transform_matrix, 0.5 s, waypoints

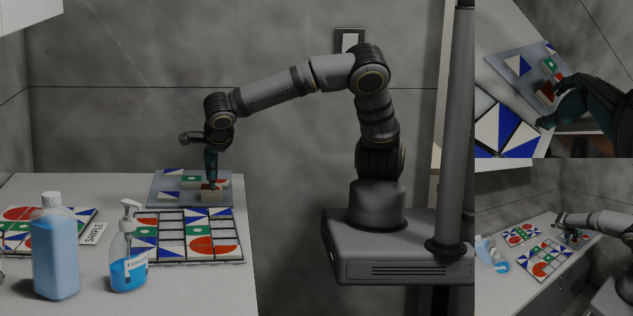R 447 4 982, 0 0 -100, 7 -100 0, 59, tips 13 3 105, 18 75 105, 3 75 105. Base. Camera 416 1590 1490, -2 -96 -27, -100 2 1
matrix: 0.998 0.066 -0.003 0.447 0.066 -0.998 0.001 0.004 -0.003 -0.001 -1.000 0.982; gripper: 0.059; thumb: 0.013 0.003 0.105; index: 0.018 0.075 0.105; middle: 0.003 0.075 0.105
base: 0.000 0.000 0.000

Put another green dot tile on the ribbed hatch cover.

matrix: 1.000 0.019 0.003 0.493 0.019 -1.000 0.002 -0.124 0.003 -0.002 -1.000 0.973; gripper: 0.060; thumb: 0.012 0.003 0.105
